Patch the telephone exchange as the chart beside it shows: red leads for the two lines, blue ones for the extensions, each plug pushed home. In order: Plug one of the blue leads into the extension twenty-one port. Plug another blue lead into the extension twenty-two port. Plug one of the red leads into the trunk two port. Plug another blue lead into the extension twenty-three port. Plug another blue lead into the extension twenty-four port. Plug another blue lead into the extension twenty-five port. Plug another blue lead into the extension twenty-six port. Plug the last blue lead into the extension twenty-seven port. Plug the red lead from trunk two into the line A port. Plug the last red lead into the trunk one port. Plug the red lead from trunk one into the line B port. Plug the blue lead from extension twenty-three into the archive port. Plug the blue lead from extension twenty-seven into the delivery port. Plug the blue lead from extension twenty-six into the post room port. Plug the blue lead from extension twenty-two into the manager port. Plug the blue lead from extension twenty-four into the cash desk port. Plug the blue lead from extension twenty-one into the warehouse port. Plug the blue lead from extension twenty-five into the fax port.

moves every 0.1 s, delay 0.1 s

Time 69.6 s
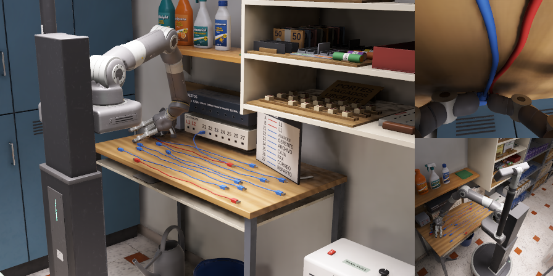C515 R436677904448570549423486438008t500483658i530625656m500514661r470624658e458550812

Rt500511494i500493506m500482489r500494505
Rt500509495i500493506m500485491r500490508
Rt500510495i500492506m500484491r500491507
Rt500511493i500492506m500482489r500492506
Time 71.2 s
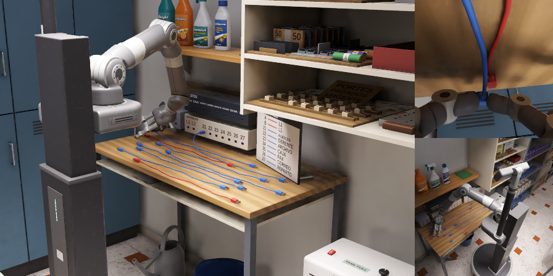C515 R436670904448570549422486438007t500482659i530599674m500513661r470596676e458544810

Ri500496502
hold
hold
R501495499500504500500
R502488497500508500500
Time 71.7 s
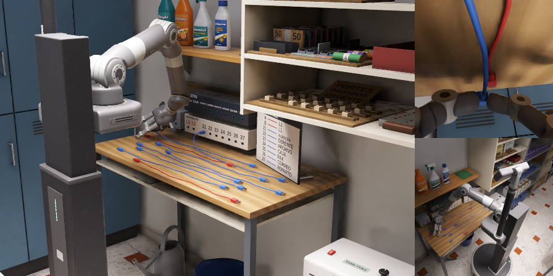C515 R436669904448570549423486438007t500482659i530594676m500513661r470594676e458543810

R503482495501512500500
R503479494501515500500
R503478493500517499500m500489494
R503479493500517499500t500508496m500487493
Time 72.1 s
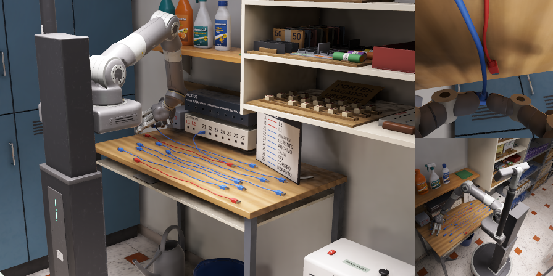C515 R438662903458570558413487453007t500483659i530594677m500513661r470594676e460534805

R502484493500516500500t500509495m500486492
R502488494500514500500t500510494m500484490
R501489495500513500500t500512493m500481489
R502487495500515499500t500513492m500480487e460476507
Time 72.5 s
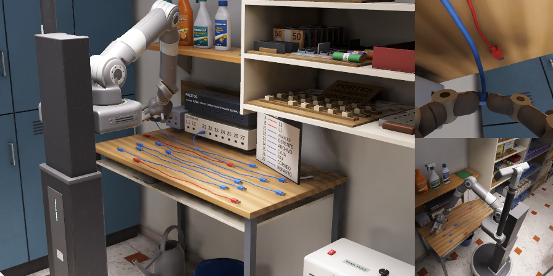C515 R439655900474570566404487475007t500482659i530594677m500513661r470594676e460524800

R504486494500517499500e452475507
R505485494500518499500
R508487492500519499500
R512489488500519499500
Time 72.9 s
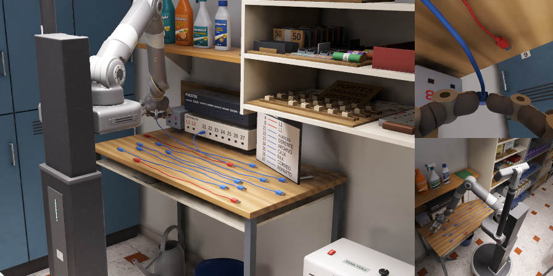C515 R441648897493570571401488503007t500482659i530594677m500513661r470594676e438512801

R517491483500518499500
R525495477500518499500
R532499471500518499500
R536504468500515499500
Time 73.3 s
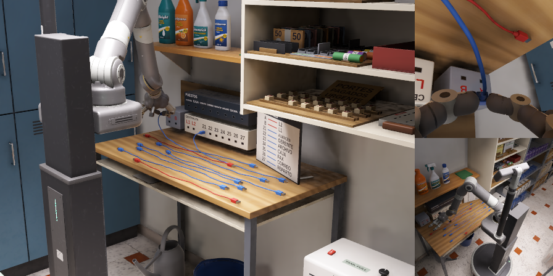C515 R449646890511570570404488526007t500482659i530594677m500513661r470594676e430508801

R537506467500513499500
R538507466500513499500t500512493m500482489
R537507467500512499500t500513492m500480488
R537508467499512499500
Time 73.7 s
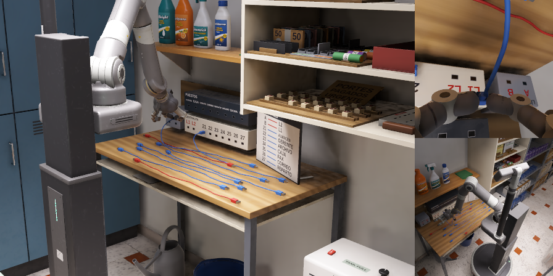C515 R466648875526570567412489546007t500482659i530594677m500513661r470594676e429507800

R538509468499512499500t500511493m500483490
R539514473500511499500t500507496i500499500m500488494r500499501
R539519482500510500500m500490494r500499500
R536524494500507500500
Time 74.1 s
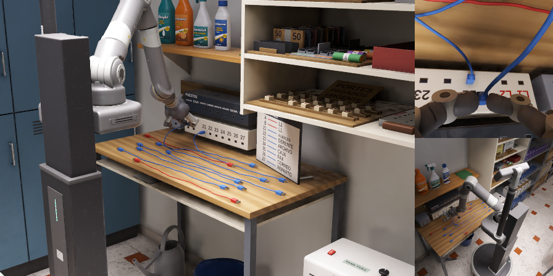C515 R483652862538570561421490561007t500482659i530594677m500513661r470594676e435509801

R528525503499504500500i500501500m500489494r500501500
R518520507e514519509
R510513507t500509495m500486492r500501500
R505506503t500510494m500485491
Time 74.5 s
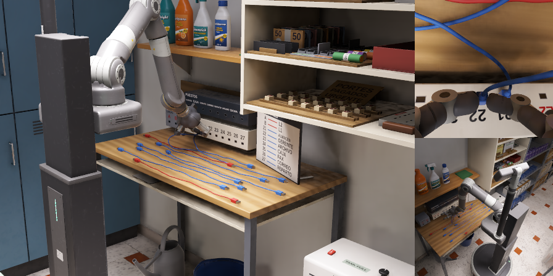C515 R496663862542571557426490566007t500482659i530594677m500513661r470595677e443520806

Rt500508495i500499500m500487493r500499500
Rt500507496m500490494
hold
Ri500501500
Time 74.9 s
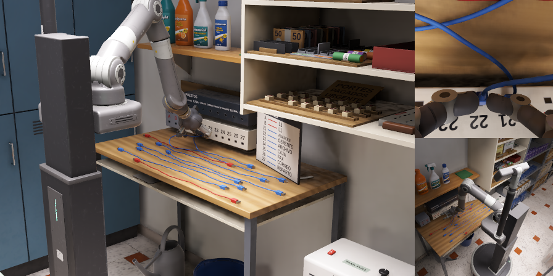C515 R497664862542571557426490566007t500482659i530593677m500513661r470594677e444521806

R502500502500501499500
R504501503
R504501503
R505500503500501500500
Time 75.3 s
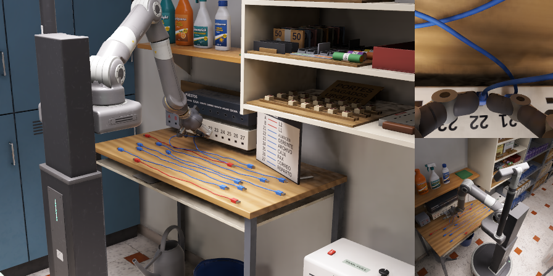C515 R498664863543570557426491567007t500482659i530595677m500513661r470594677e443521807

R505499503
R504500504
R504500504m500488494r500501500
Rt500509495m500486492
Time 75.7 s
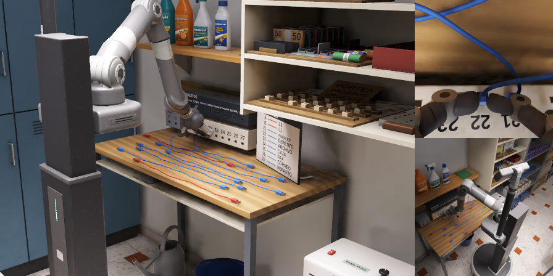C515 R499664865543570556427491568007t500482659i530594677m500513661r470594677e443522807

Rt500510495m500484491
Rt500511494m500482490
Rt500513493m500480488
R503500502
R505500504t500513492m500480487
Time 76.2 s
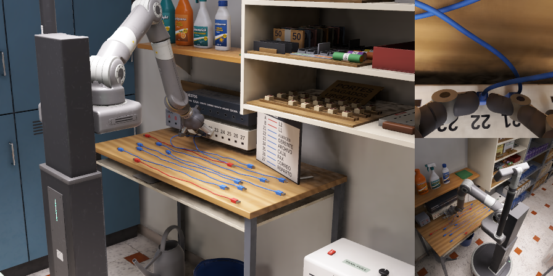C515 R500664865543570556427491568007t500483659i530594677m500513661r470595677e443522807

R507500506
R509500508
R510499509
R509500509
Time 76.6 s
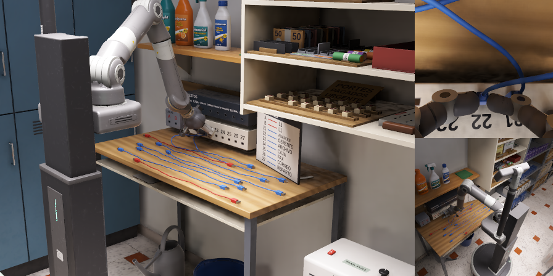C515 R501664866543571556427491568007t500483658i530594677m500514660r470595677e444523807

R509499508
hold
hold
R506499506t500508496m500485493
R503499503t500502499m500496499
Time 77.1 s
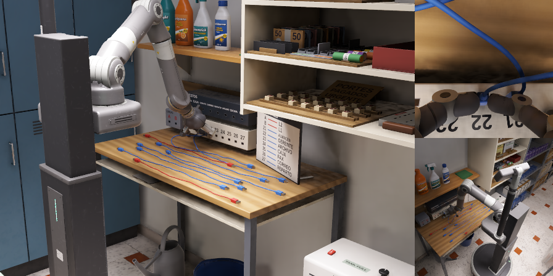C515 R501664866543571556427491567008t500483658i530594677m500514660r470595676e444523807

R502499502t500499500m500501500
R501500501t500497500m500503500
R500500500t500496500m500504500
R498499498t500494500i500504498m500506500r500504498
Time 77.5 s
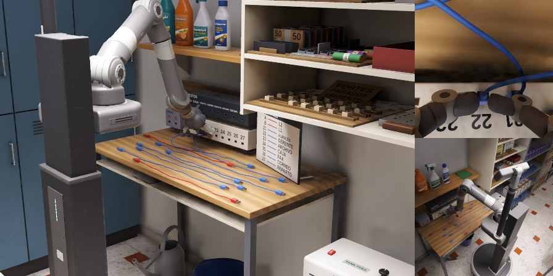C515 R501664866543570557427491567009t500482658i530594677m500515660r470595676e444523807

R492493493i500517491m500506500r500511494
R485486486500501500500i500520488m500504500r500522486
R479479477500503500500i500520487r500521487
R475478469500507500500i500514490r500516489
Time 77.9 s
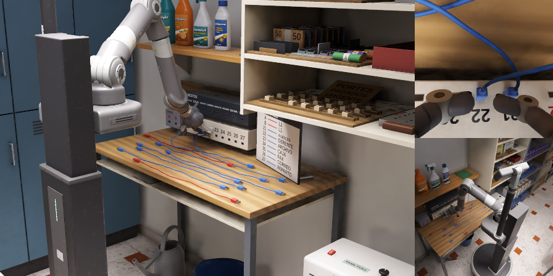C515 R497660861544570556427491568021t500477658i530611668m500521660r470610668e439516804

R479483464501512499500i500510492r500510492
R485490462502516498500i500506495
R490496463502518497500r500505496
R493498465502519496500i500504496
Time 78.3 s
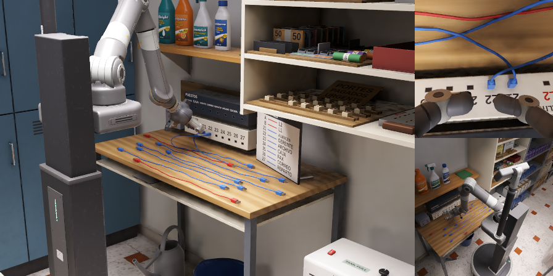C515 R489653848552569550439490578022t500476658i530621660m500522660r470620661e430510803

R493498465502519495500i500503497e470506509
R494499466502519495500e471508509
R496500468502519495500i500504497e471510509
R499500471501519495500e473511508
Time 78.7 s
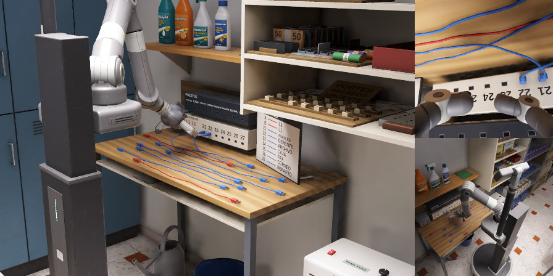C515 R486652830570563534465489593022t500476658i530622659m500522660r470625657e415513807

R503500474501519496500i500502498e479510507
R506501476501520497500e486509506
R511502479500520499500
R515503482499519501500
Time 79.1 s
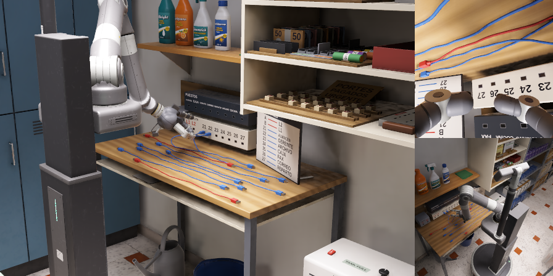C515 R488652820579559516489488599022t500476658i530625657m500522660r470625657e410515808

R520504486500519502500
R523504489501519503500
R527504492501518505500
R530505494502518505500
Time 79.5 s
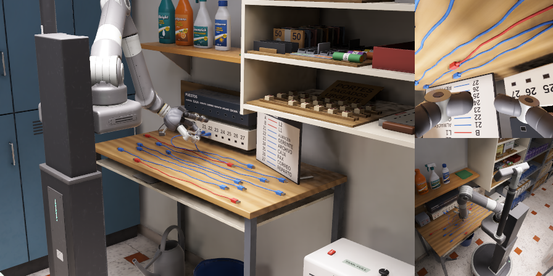C515 R496654813579562494518487598022t500476658i530625657m500522660r470625657e413517809

R532505496502518505500
R533506496502518505500
R534509493503518504500
R534513489503517503500
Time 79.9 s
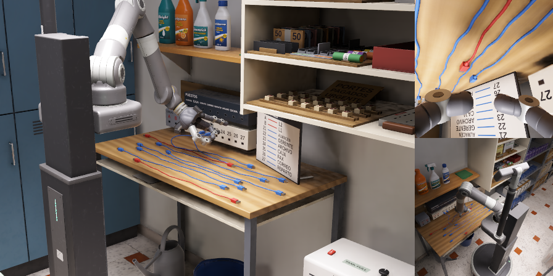C515 R509656810569568475545487589022t500476658i530625657m500522660r470625657e429518809

R529518482502513501500
R523523476501509500500
R516522479r500497503
R512520483498503503500r500494506
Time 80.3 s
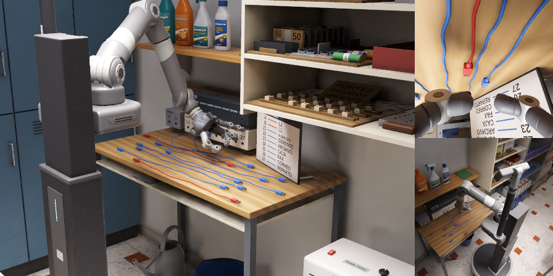C515 R521664802564569466561482577022t500476658i530624657m500522660r470635646e441527811

R508514488r500490511
R507510490r500488514
Rr500486515
R505509492r500483517
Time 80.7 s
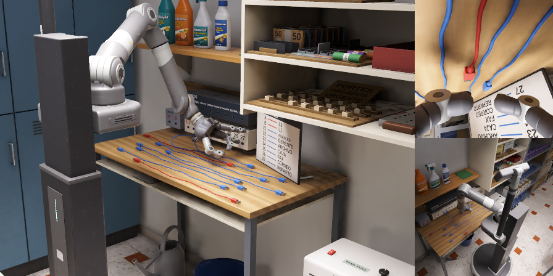C515 R523666800566568469558479579022t500476658i530624657m500522660r470638643e438529813

R506510491r500481519
R507516488r500479520
R508523485494509506500r500478522
R508528484r500475524e539517494
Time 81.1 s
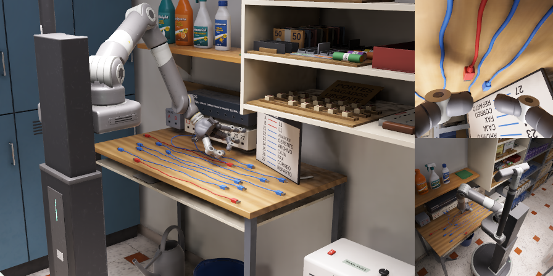C515 R523666800567568470558478579022t500476658i530624657m500522660r470638642e436530814

R509533483r500473526e543519493
R508536484r500470528e550519491
R507500511500498501500r500476521e505496497 B500500499
R505487517r500508494
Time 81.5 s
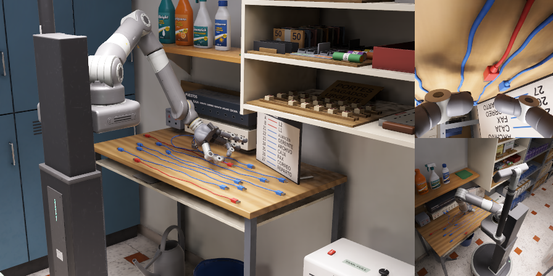C515 R524671794567567467558480579022t500476658i530624657m500522660r470614666e433537817

R494495503r500516487
Rr500519485
hold
R500499498r500508493
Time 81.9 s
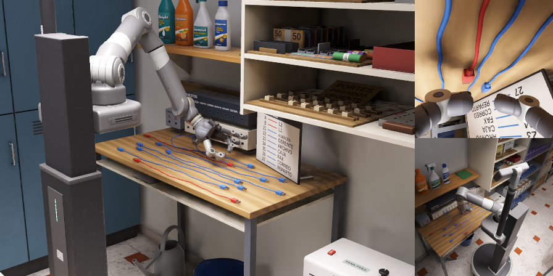C515 R525668799568567470557478579022t500476658i530624657m500522660r470620661e434533816

Rr500502498
R501495499
R501486498
R500480499
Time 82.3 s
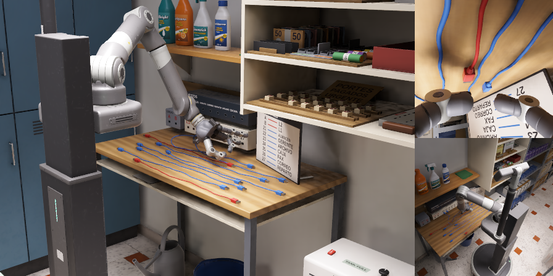C515 R525667799567568469557479579022t500476658i530624657m500522660r470624657e434531815

R500481499
R500487499
hold
hold
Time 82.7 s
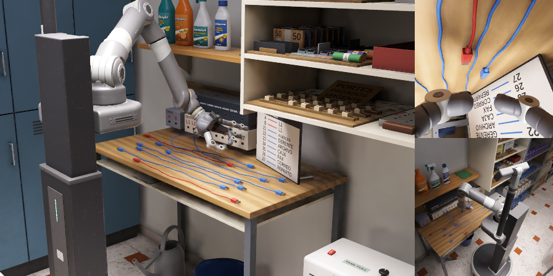C515 R525659799567568470557479579022t500476658i530624657m500522660r470624657e434524811

hold
hold
R501509498500502501500
R501518497499503502500
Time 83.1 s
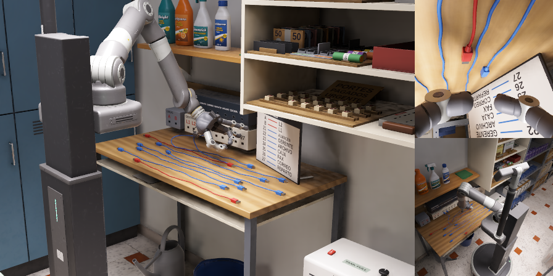C515 R524659799567568469558479579022t500476658i530624657m500522660r470624657e436525811

R502526495497504503500
R501529495497505504500
R501526495498504503500
R501521497499502502500e508517505
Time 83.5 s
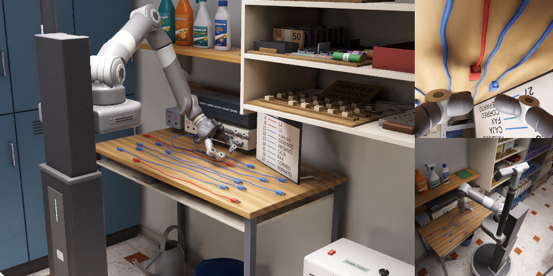C515 R525671797561569462564485575022t500476658i530624657m500522660r470624657e444533813

R500516499500501501500
R499511500
R500506500
hold
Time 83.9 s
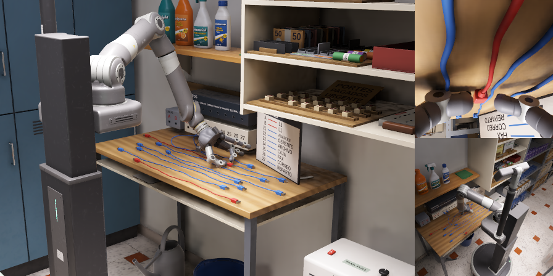C515 R525677796560570461565486575022t500476658i530624657m500522660r470624657e445538815

hold
Rt500504501m500496500
R500501500t500505500m500495500
Rm500495500
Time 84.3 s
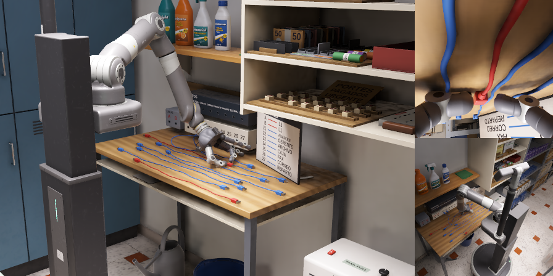C515 R525677796560570461565486575019t500477658i530624657m500520660r470624657e445538814

Rt500504500m500495500
Rt500503500m500495500
Rt500503500m500495500
Rt500504500m500498500
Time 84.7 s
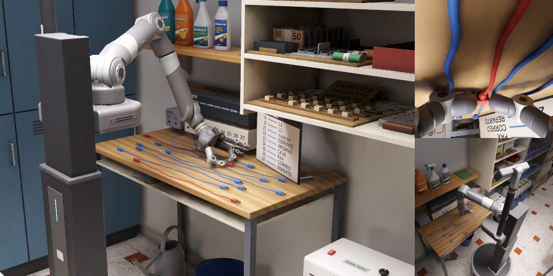C515 R525677796560570461565486575011t500481658i530624657m500515660r470624657e445538814

Rt500503498i500498502m500494497r500498502
Rt500503498i500495504r500495504
Rt500503498m500494497
Ri500496503
Rt500504498i500495504m500494497r500495504
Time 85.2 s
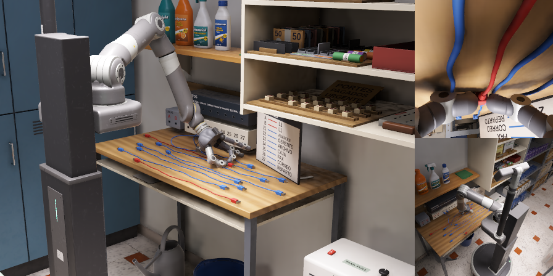C515 R525677796560570461565486575008t500481658i530620661m500513660r470619661e445538814

Ri500494505m500493497r500495504
R500499501t500505497i500493505m500492496r500494505
R499489502500498500500m500491496r500495504
R497479504500496500500
R492473511500491500500t500507497i500495503m500490495r500498501
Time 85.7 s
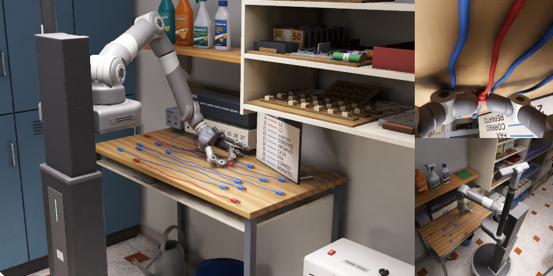C515 R525674797561570463563486576008t500481658i530613666m500513660r470613667e443533813

R487472517500485500500i500495503m500489494
R486472520499482500500t500508496i500495503m500488494r500498501e465477498
R487473519499482500500i500496503m500487493r500496502e466478496
R489473518499482500500t500509495i500497502r500495503e470477493
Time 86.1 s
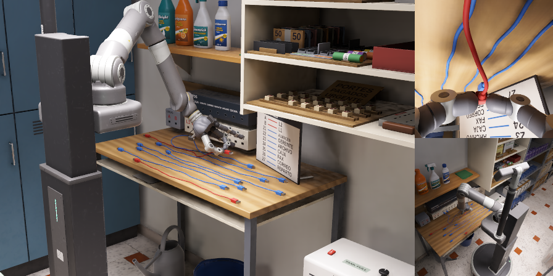C515 R519661805567570477544486589008t500482658i530608669m500512660r470611668e429523812

R489472518499482500500i500497502m500486492r500494503
R489472518500482500500t500510494i500496502m500485491r500495503
R490472517500482500500
R491473518499481500500t500511494i500496502m500484491r500496502
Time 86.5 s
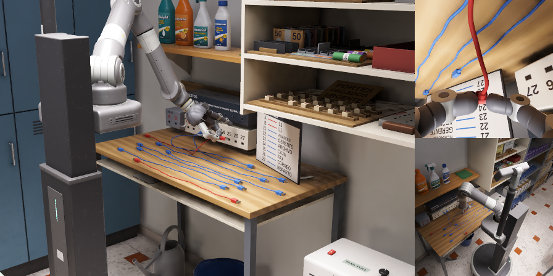C515 R515651812571570494522487597007t500482659i530605671m500512660r470605671e423514807

R490475520499481500500i500496502m500483490r500496502
R487478522500482500500
R484481526500482500500t500512493i500496502m500482489r500497502
R481486530500481499500t500513492i500496502m500481488r500496502
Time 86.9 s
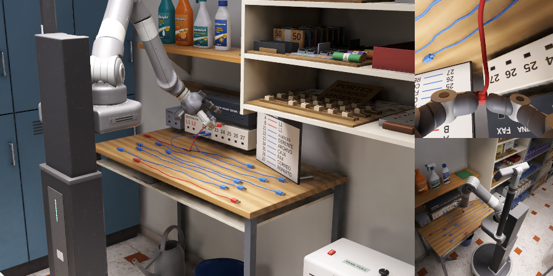C515 R509638823569571516490488599007t500482659i530600673m500512660r470600673e423499794

R478491533500481500500
R475497537500482500500i500497502r500497502
R472501541500482500500
R469507542500483500500e502504505
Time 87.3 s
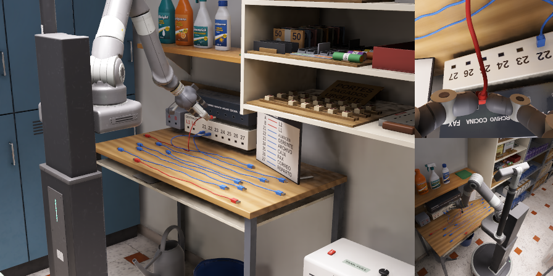C515 R500635836564570532466489593007t500482659i530597675m500512660r470597675e423496791

R469511541500485500500e502508509
R470514540500487500500
R470515540500487500500
R470515541500487500500
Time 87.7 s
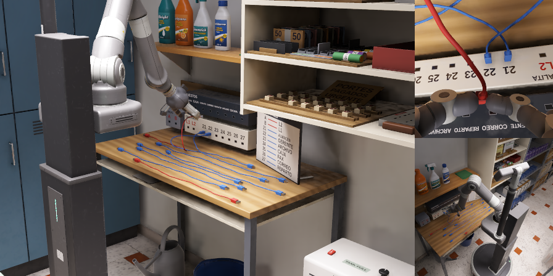C515 R484640857554570546443490582007t500482659i530596676m500512660r470596676e422502797

R472517540500488500500
R478523540500489500500
R487529539501490501500
R499534532501493501500
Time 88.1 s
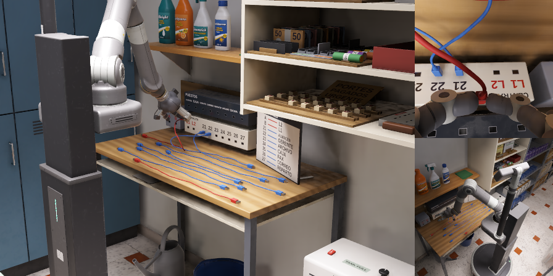C515 R474648873547570554431491572007t500482659i530596676m500512660r470596676e420508803

R509534524e520533519
R512527515500498500500e518526514
R511518508
R506508503
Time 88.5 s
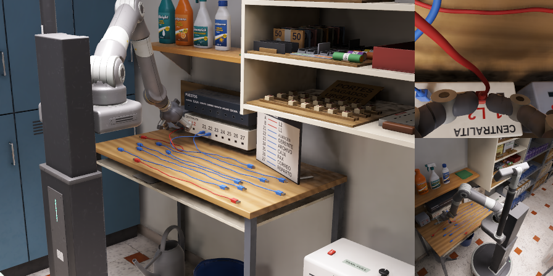C515 R475662885543571557426491567007t500482659i530596676m500512660r470596676e426522812

hold
hold
hold
R503500502501500500500
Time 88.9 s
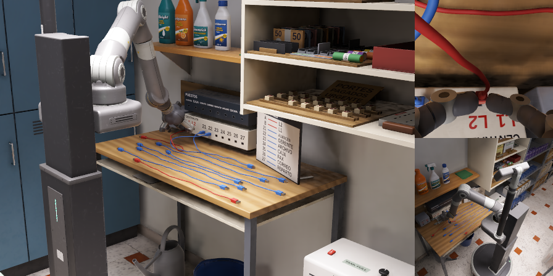C515 R477664885542570557426490567007t500482659i530596676m500512660r470596676e428524813

R505500503502500501500
R505501503
R505500503
R505500504
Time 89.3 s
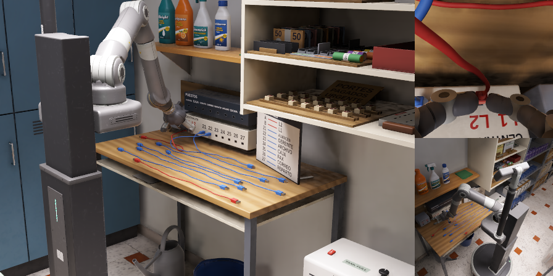C515 R478664887542570558426489567007t500482659i530596676m500512660r470596676e430525813

R505500504
hold
hold
hold
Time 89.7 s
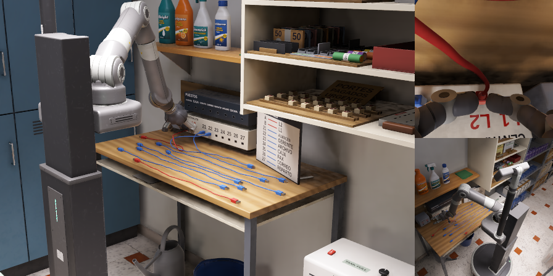C515 R480664888542570558426488567007t500482658i530596676m500512660r470596676e431525813

hold
R504500503
R506500505
R508500506
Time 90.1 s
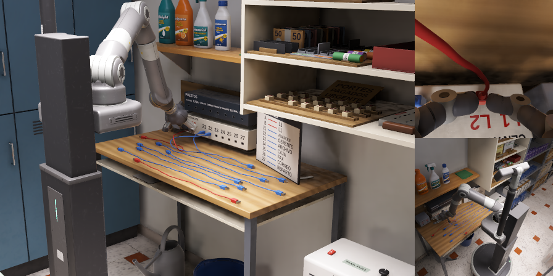C515 R480664888541570558426488567007t500482658i530596676m500513660r470596676e431526813

R509500507
R511499509
R509500507
R510499508
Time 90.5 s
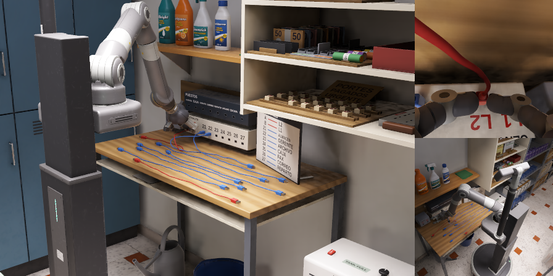C515 R481664889541570558426488567008t500482658i530596676m500513660r470596676e432526813

hold
hold
R506499505t500509495i500499500m500484492
R503499502t500503499m500494498
R502499501t500499500i500501500m500501500
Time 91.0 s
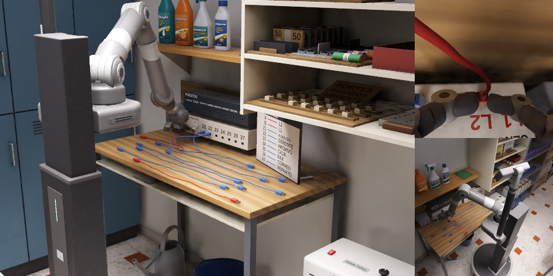C515 R481664889541570558426488567008t500482658i530595676m500513660r470596676e432526813

R501500500t500498500i500501500m500502500
R501500500t500496500m500504500
R497499498t500495500m500505500
R491493493i500514492m500508500r500514492
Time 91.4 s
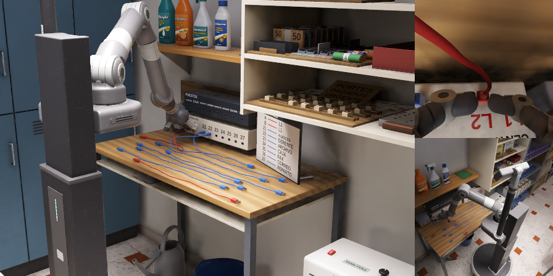C515 R481664889542570558426488567011t500481658i530596676m500515660r470596676e432526813

R484485487500499500500t500497500i500520488m500505500r500517490
R476479480500496500500i500522486r500516490
R472477476499492500500i500516489r500515489e500469479
R475482478498487500500i500510492r500513490
